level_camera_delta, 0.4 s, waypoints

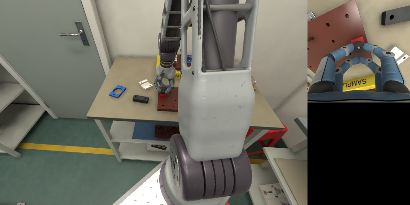R 58 484 543, 0 100 1, -92 -1 38, 21, tips 18 -18 146, 18 19 146, -18 6 142, -18 -6 142. Base. Camera 543, 0 74 67, 100 0 0

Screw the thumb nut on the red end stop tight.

R511501487500616500485t500510496i500482494m500496498r500504498 B500500500
